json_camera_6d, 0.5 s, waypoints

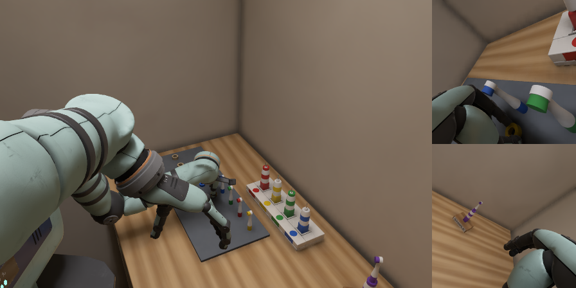R -39 132 501, 1 84 54, 99 4 -9, 81, tips 13 -10 103, 18 89 104, 3 90 105. L -7 161 1162, 2 84 55, -7 55 -84, 7, tips 13 -24 104, 13 -51 106, 5 -37 58. Base. Camera 1586, -2 -84 -54
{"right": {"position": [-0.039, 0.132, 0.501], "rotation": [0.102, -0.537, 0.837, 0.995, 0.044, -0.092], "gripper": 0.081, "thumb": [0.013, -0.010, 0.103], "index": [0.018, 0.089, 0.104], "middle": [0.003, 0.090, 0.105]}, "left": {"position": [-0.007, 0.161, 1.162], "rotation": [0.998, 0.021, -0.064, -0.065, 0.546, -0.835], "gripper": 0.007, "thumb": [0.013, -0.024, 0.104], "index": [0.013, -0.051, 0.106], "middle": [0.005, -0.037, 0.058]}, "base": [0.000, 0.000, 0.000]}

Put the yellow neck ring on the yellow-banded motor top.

{"right": {"position": [-0.039, 0.131, 0.501], "rotation": [0.102, -0.540, 0.836, 0.995, 0.042, -0.094], "gripper": 0.081, "thumb": [0.013, -0.010, 0.103], "index": [0.018, 0.089, 0.104], "middle": [0.003, 0.090, 0.105]}, "left": {"position": [-0.006, 0.115, 1.132], "rotation": [0.968, 0.123, -0.219, -0.251, 0.530, -0.810], "gripper": 0.000, "thumb": [0.014, -0.037, 0.101], "index": [0.015, -0.039, 0.102], "middle": [0.005, -0.037, 0.055]}, "base": [0.000, 0.000, 0.000]}
